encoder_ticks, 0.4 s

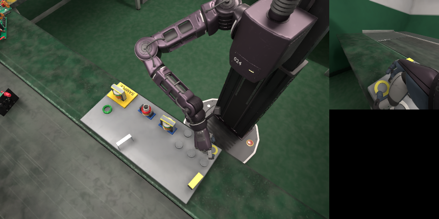R joints 71 27 -105 116 42 -32 76, 349 119 797, -37 40 -84, 74 68 0, 31, tips 13 9 91, 13 70 91, 5 36 62, -8 34 56, -18 33 50. Torso joints 598. Base. Camera 675 207 1617, -31 -37 -87, -76 65 0
2860,2354,854,3366,2531,1679,2918,31,13,9,91,13,70,91,5,36,62,-8,34,56,-18,33,50,598,0,0,2048

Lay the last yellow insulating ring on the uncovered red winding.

2825,2351,849,3336,2505,1697,2906,31,13,9,90,13,70,91,5,36,62,-9,34,56,-17,33,50,598,0,0,2048
